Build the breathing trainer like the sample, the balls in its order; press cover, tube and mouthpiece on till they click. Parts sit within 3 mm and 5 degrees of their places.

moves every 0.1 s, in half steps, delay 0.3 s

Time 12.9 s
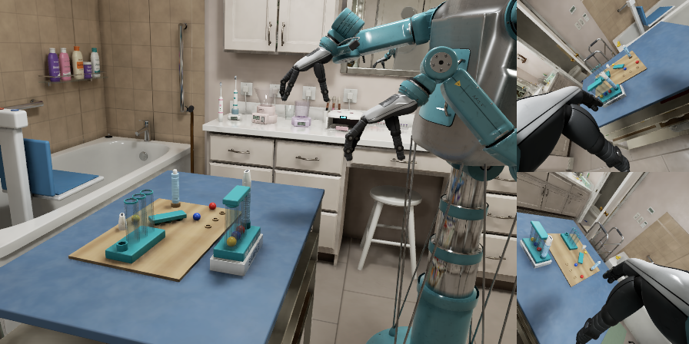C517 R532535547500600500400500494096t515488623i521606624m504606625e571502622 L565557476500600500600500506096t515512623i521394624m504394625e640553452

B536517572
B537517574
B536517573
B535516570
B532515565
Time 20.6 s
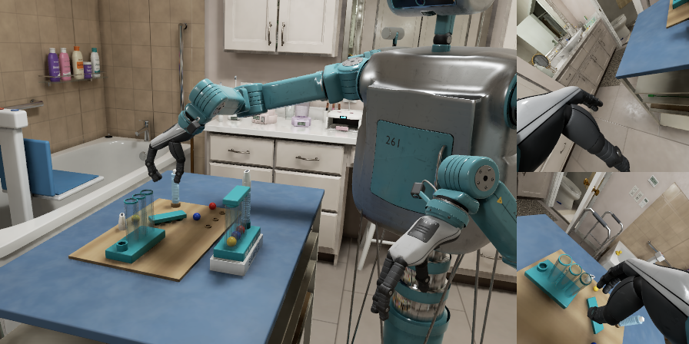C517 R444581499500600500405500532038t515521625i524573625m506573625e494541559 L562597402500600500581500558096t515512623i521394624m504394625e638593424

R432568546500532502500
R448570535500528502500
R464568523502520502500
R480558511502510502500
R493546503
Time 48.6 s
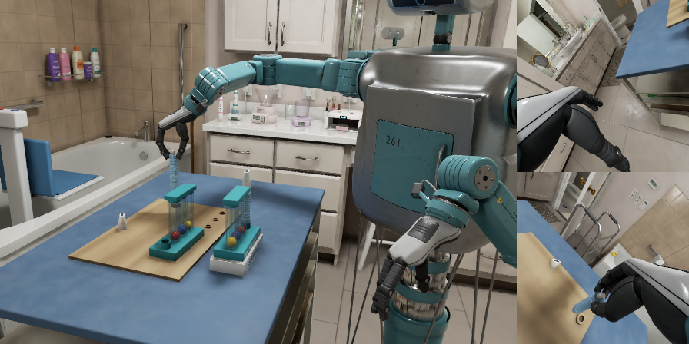C517 R443574532500600500402500517015t515531623i524561625m506561625e506520591 L562597402500600500581500558096t515512623i521394624m504394625e638593424

R508454404
R511458403e470472417
R509462400e475472411
R509466398e480476406
R512476397e486480405
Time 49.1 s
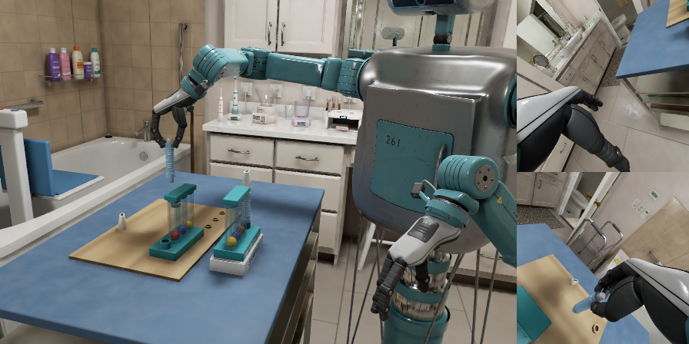C517 R446561508500600500401500517015t515531623i524561625m506561625e496514573 L562597402500600500581500558096t515512623i521394624m504394625e638593424

R512486397
R510516410498500502500
R507550428
R502580460
R500596486
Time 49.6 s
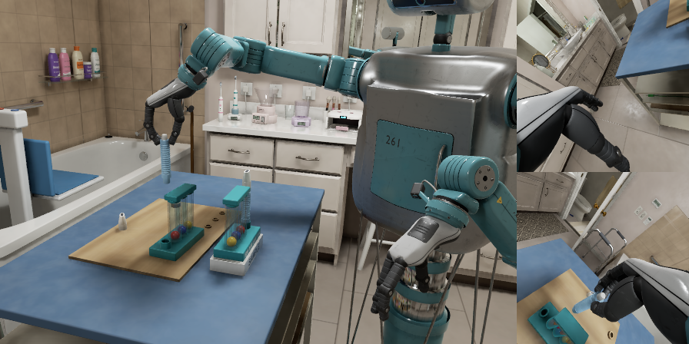C517 R449553480500600500401500517015t515531623i524561625m506561625e492508548 L562597402500600500581500558096t515512623i521394624m504394625e638593424

R500594500e497540495
R502580502e498530498
R502560500t500507499m500497499
R500544500
R500524502
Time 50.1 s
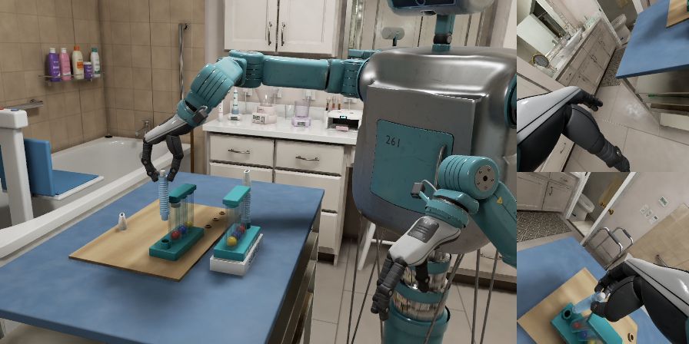C517 R450573471500600499401500517015t515531623i524561625m506561625e491518538 L562597402500600500581500558096t515512623i521394624m504394625e638593424

R500508502
hold
hold
R500502500502500498500
R498506500505500497500
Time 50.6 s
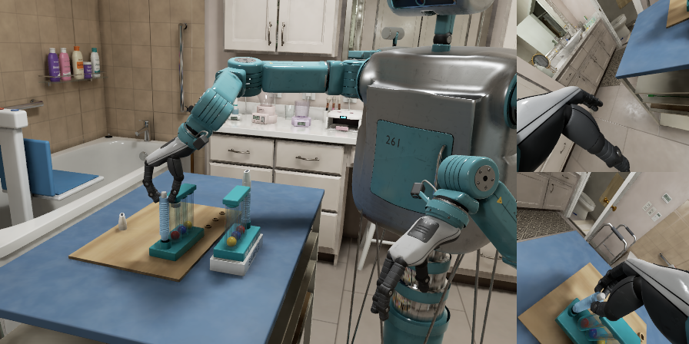C517 R450583471500600499401500517015t515531624i524561625m506561625e491522538 L562597402500600500581500558096t515512623i521394624m504394625e638593424

R498512500
R500514500
R500516500
R500518500
R500514500
hold
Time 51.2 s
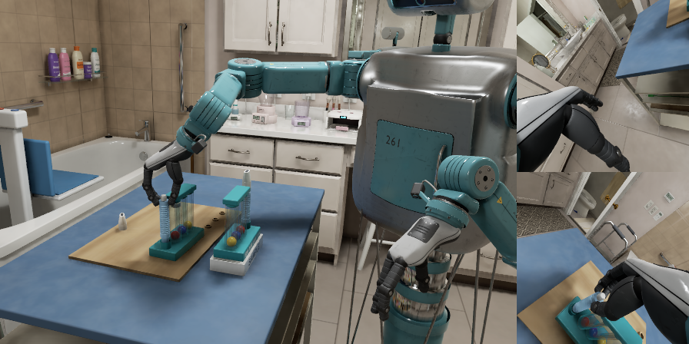C517 R450585471501600501401501517015t515531624i524561625m506561625e491523537 L562597402500600500581500558096t515512623i521394624m504394625e638593424

hold
R502514498t500510497i499495499m500495498
R502524498t502520493i499490497m499491496
R502530500t503530487i498485494m499486493
R502532500500500498500t504529487i497484494
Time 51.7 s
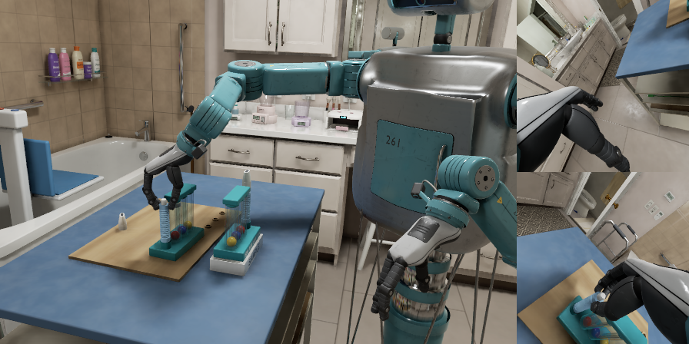C517 R450587471501600501401501517015t515531624i524561625m506561625e491524536 L562597402500600500581500558096t515512623i521394624m504394625e638593424

Rt504529487i497483494m500486494
R502530500t505530487i497484494m500485493
hold
hold
R502518500t504523491i497489496m499489495
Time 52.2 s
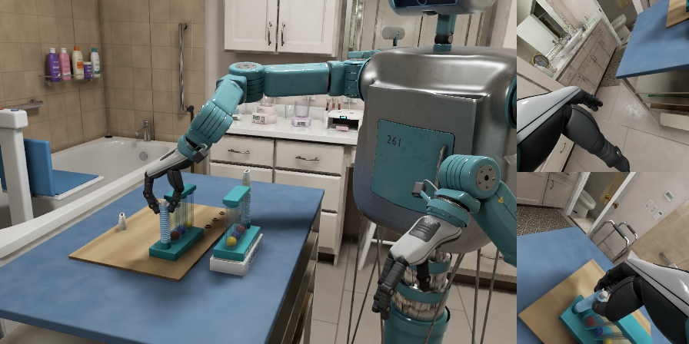C517 R450589470500600500401500517012t513533623i525560625m506559624e491526536 L562597402500600500581500558096t515512623i521394624m504394625e638593424

R502506500t501508498i499496499m500496499
R500502500502498498500t500499500i500501500m500501500
R500500498t500499500i500501500
R502498498t500499500i500502500m500502500
R500494498t500498500i500502500m500502500
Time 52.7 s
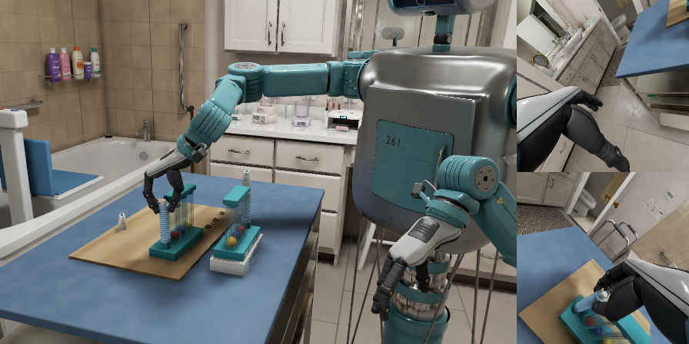C517 R450589471501600501401501517013t513532623i525560625m506560624e491526536 L562597402500600500581500558096t515512623i521394624m504394625e638593424

R500474500t501495500i500506500m500506500e500480502
R497452504500498500500t501490500i499511500m500512500
R486434514500492500500t501492500m500510500
R469434530500486500500t501495501m500506501
R450460551498484500500i499502500
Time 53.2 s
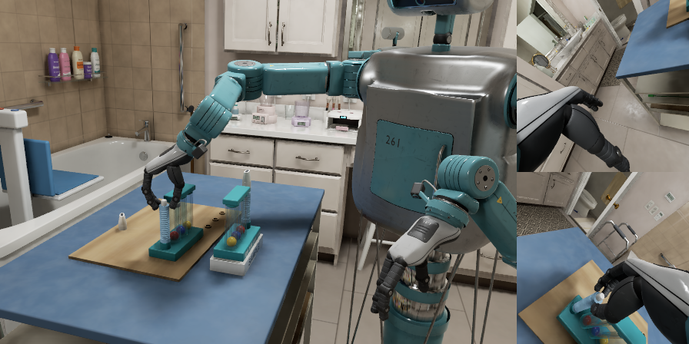C517 R450585470501600501401501516023t514527624i525565625m506565624e491524536 L562597402500600500581500558096t515512623i521394624m504394625e638593424

R436494565498484500500
R428522572500484500500e502510555
R429538568500484500500e503512545
R433550567500484502500e504520539
R436558563498486502500e504528529
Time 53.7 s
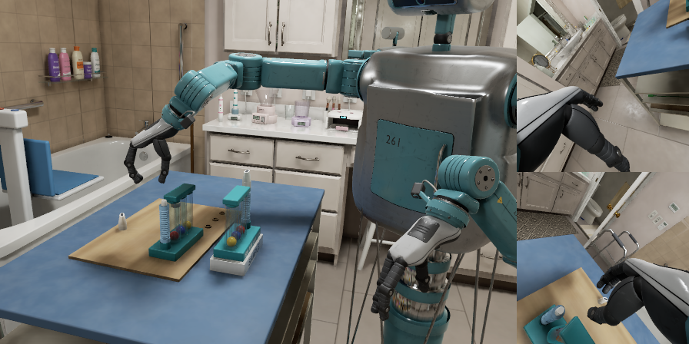C517 R438575482501600501400501504038t515520624i524573625m506573625e491519547 L562597402500600500581500558096t515512623i521394624m504394625e638593424

R440564560498486502500e503532519
R445568554500484500500e503534507
R457568544500484500500e502534498
R467564531500484502500e503532492
R481552517500488502500
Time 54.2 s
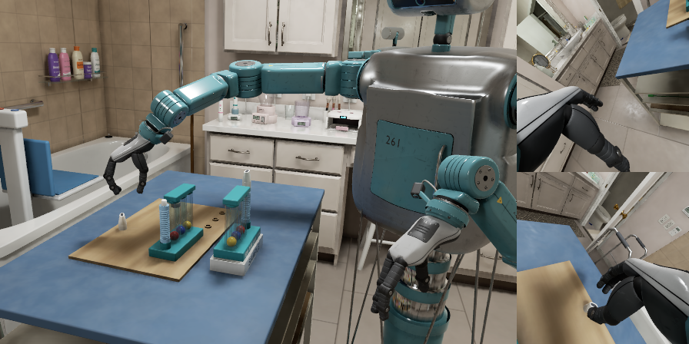C517 R421590499501600500401501489038t515520625i524573625m506573625e491525556 L562597402500600500581500558096t515512623i521394624m504394625e638593424

R493540507498492502500
R498522502
R500508500
hold
hold
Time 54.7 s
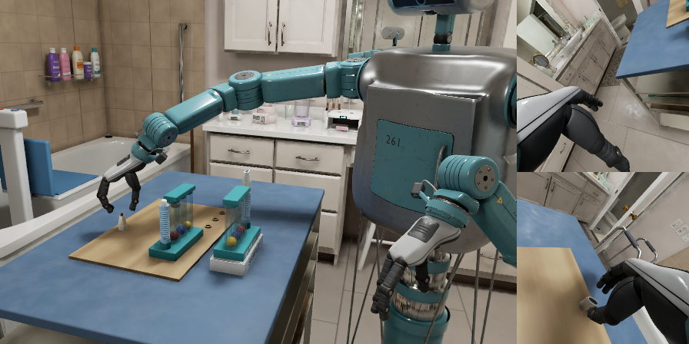C517 R415604505500600500402500478038t515520625i524573625m506573625e492533554 L562597402500600500581500558096t515512623i521394624m504394625e638593424

hold
hold
R500516500500490500500t500506500i500496500m500495500
R500532500500484500500
R500536500500488500500t500506500i500496500m500495500
R500528500t500505500i500496500m500495500
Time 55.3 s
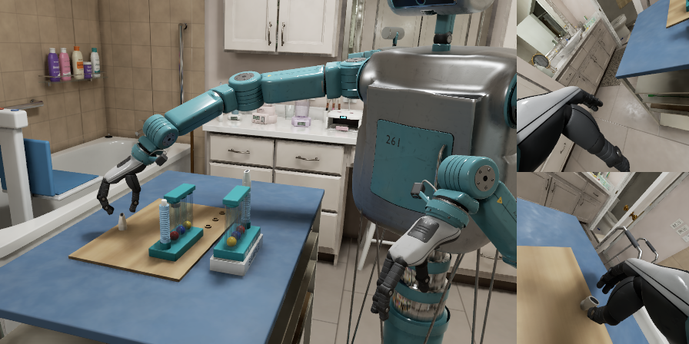C517 R415605504500600500403500478038t515520625i524573625m506573625e492533554 L562597402500600500581500558096t515512623i521394624m504394625e638593424

R502516500t500505500i500496500m500495500
R500506500500500500500t500505500i500496500m500495500
Rt500504500i500496500m500495500
Rt500505500i500496500m500495500
Rt500505500i500496500m500495500
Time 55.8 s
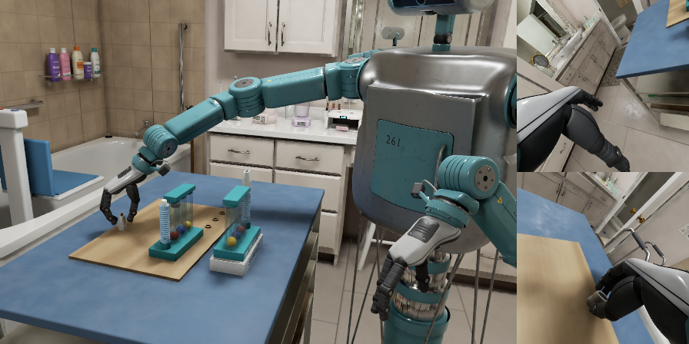C517 R415611505500600500404500471021t515529625i524567625m506564625e493537553 L562597402500600500581500558096t515512623i521394624m504394625e638593424

Rt500500499i500496500m500499499
Rt500499499i500496500m500500499
Ri500495500
R502496500t500506499i500500499m500497500
R505478497500506500500t501510498i499500499m500496499
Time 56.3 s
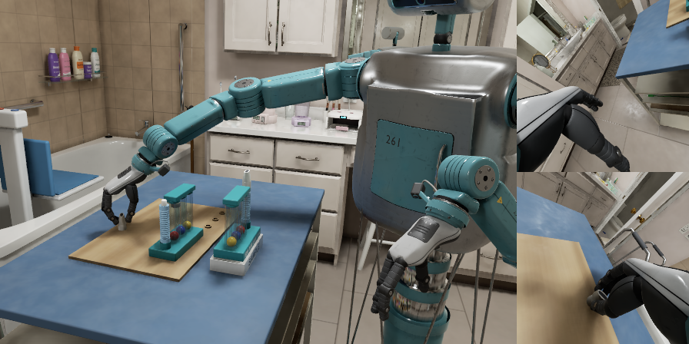C517 R415612505500600500404500471014t515532625i524561625m506561626e493537552 L562597402500600500581500558096t515512623i521394624m504394625e638593424

R507458491500512500500t501507499i499501499m500497499
R519440481500516500500i499499500
R533432467500520500500t500505499i500497500m500496499
R543428458500522500500t500506499e493456503
R548428451500522498500t500507498i500497499m500496498
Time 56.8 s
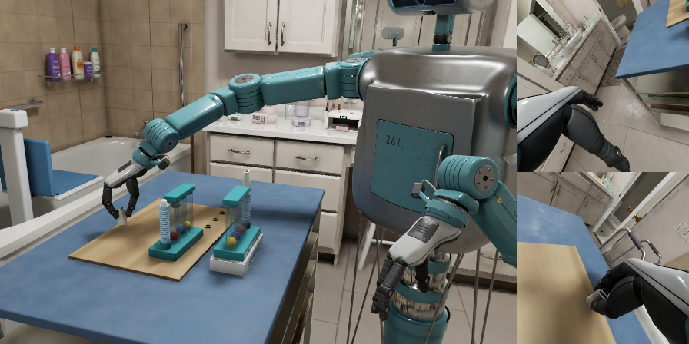C517 R416606503500600500403500476012t516533624i524562625m507560626e492535554 L562597402500600500581500558096t515512623i521394624m504394625e638593424

R553430445500522498500t500508498i499497499m499495498
R557434442500522500500t500509498
R557438442502522500500
R558442440500522498500
R560446438500520498500i500496499e497472451
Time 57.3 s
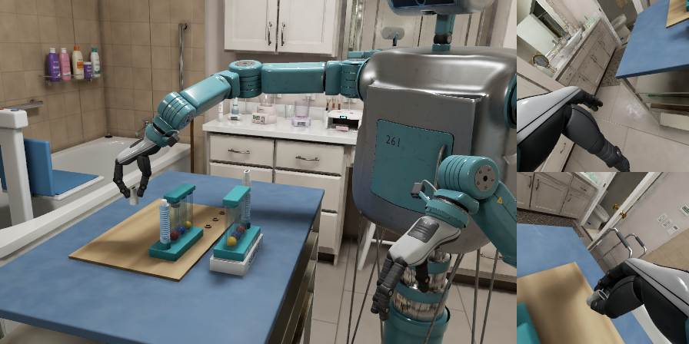C517 R429587491500600499400500496012t516533625i524561625m506560625e491525555 L562597402500600500581500558096t515512623i521394624m504394625e638593424

R562454441500520498500e499472443
R557470444500522500500
R548490453500520500500
R529514470502516498500
R512526488500510498500
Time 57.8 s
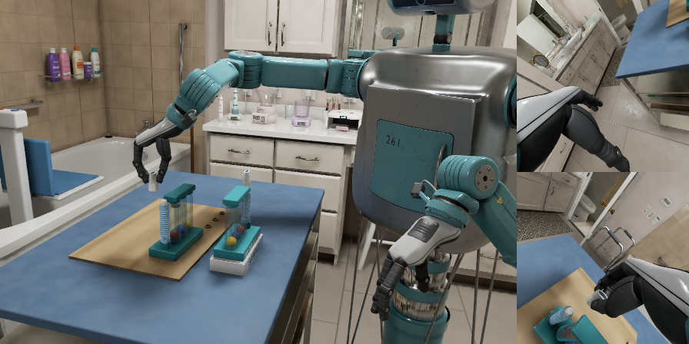C517 R445573475500600499401500516011t516534625i524561625m506560626e491518544 L562597402500600500581500558096t515512623i521394624m504394625e638593424

R503520496500504500500
R500508500
R500502500500500500500
hold
hold
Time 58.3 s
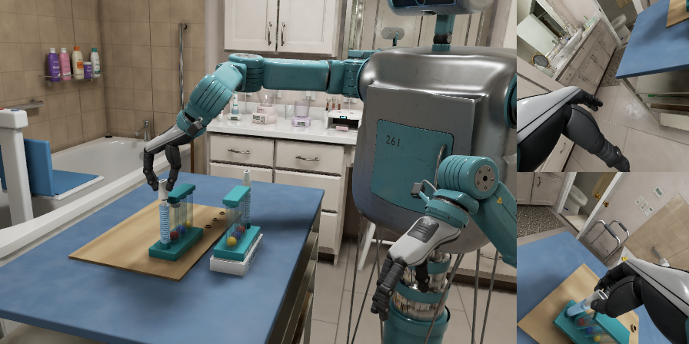C517 R450576470500600500403500526011t516534625i524561625m506560626e491519535 L562597402500600500581500558096t515512623i521394624m504394625e638593424

R500502502502502498500
R500504502504504499500t499508498
R500508500
R500512498502502500500
R500514500
R502516500
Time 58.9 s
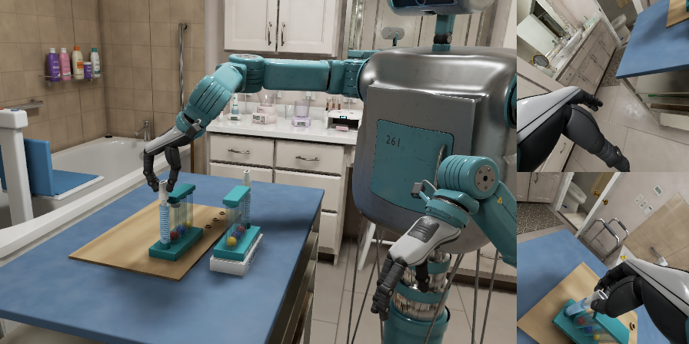C517 R450576470501600501404500528011t515534625i524561625m506560626e491519534 L562597402500600500581500558096t515512623i521394624m504394625e638593424

hold
R500512500
hold
hold
R500520500503502494500t501511496i499496498m500494497
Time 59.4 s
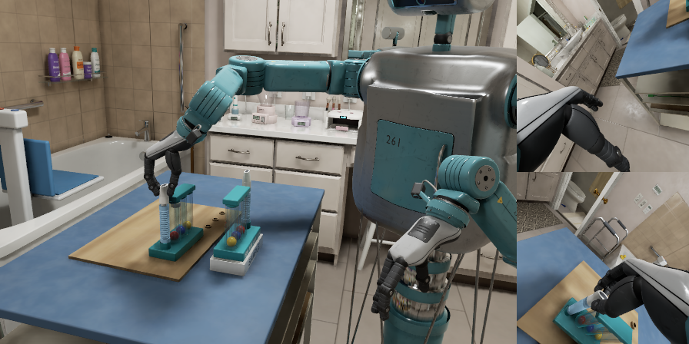C517 R450579470500600502404500528011t515534625i524560625m506560626e492521533 L562597402500600500581500558096t515512623i521394624m504394625e638593424

R498530500503504490500t502521492i498491497m500489495
R500538500t504532485i497486494m499484492
R502542498501500494500t505533485
R502536500
hold
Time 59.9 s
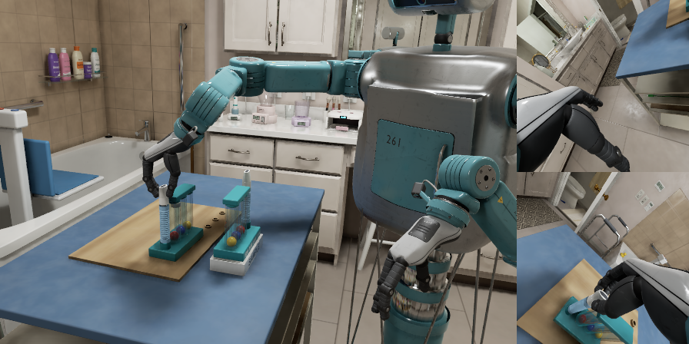C517 R450580470503600503405502530010t514534624i524560625m506559625e492521531 L562597402500600500581500558096t515512623i521394624m504394625e638593424

hold
R500520502t504524490i499489496m501488494
R500508502502500498500t501509498i500496499m501496499e500494498
R498504502t500499500i499500500m500501500
R500500502t500499500i499501500
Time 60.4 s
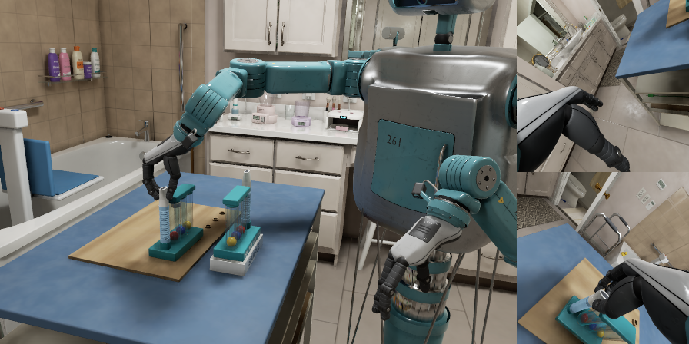C517 R450581470504600503405503530009t514535624i523560624m504559625e492522531 L562597402500600500581500558096t515512623i521394624m504394625e638593424

R500500502t500499500i500502500m499502500
R500496500t500499500i500503500m500502500
R500480500t500494500i500506500m500506500
R500460500t501487499i500512500m501512500
R506442499t501486500i501513501m502513501
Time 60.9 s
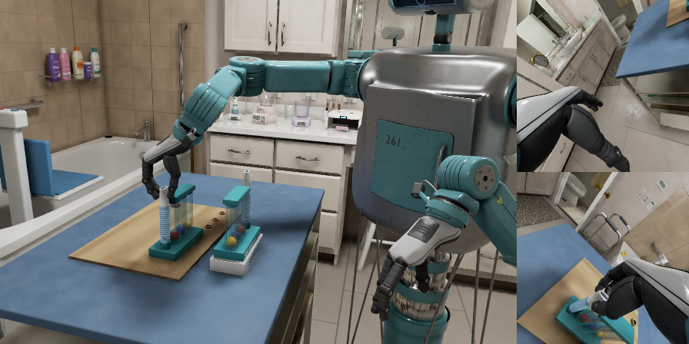C517 R450580470505600504405503530014t514532624i523562625m503561625e492521531 L562597402500600500581500558096t515512623i521394624m504394625e638593424

R517432494t501490500i501509501m502509500
R534436489
R549444483m501502500
R553456482e505468491
R547468485502500500500e505474491
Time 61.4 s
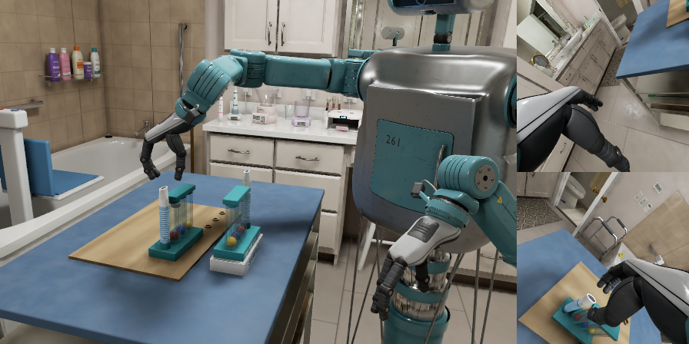C517 R452567469504600503405503530042t514518624i524576626m505575625e492516531 L562597402500600500581500558096t515512623i521394624m504394625e638593424

R528484492
hold
hold
hold
hold
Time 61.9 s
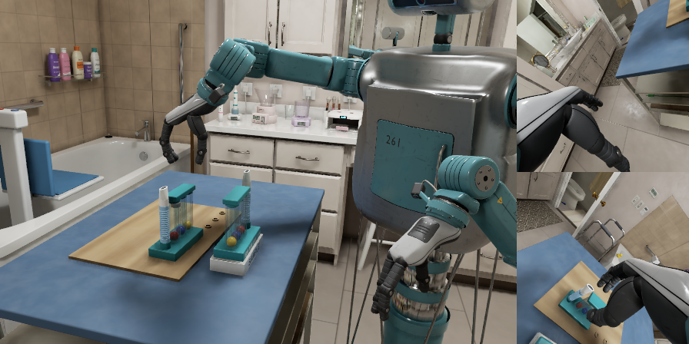C517 R463559466504600504405502530044t515517624i524576626m506576626e493510529 L562597402500600500581500558096t515512623i521394624m504394625e638593424

hold
R500500500
hold
hold
hold
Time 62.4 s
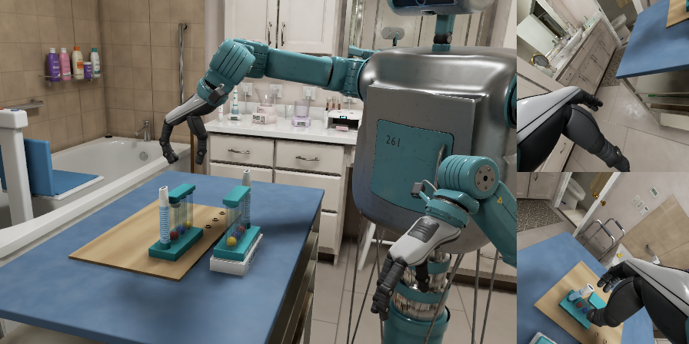C517 R463559466504600504405503530044t515517624i524576626m506576626e493510529 L562597402500600500581500558096t515512623i521394624m504394625e638593424

hold
hold
hold
hold
hold
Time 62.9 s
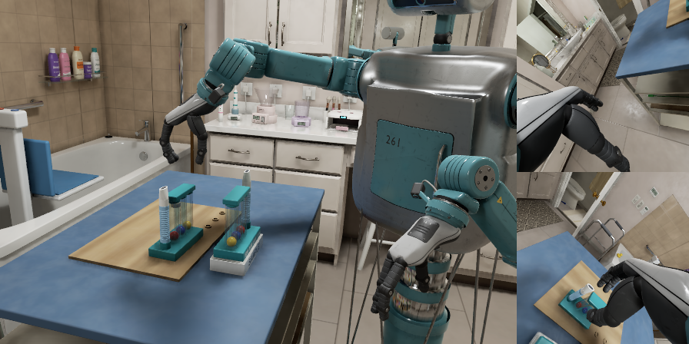C517 R463559466504600504405503530044t515517624i524576626m506576626e493510529 L562597402500600500581500558096t515512623i521394624m504394625e638593424

done
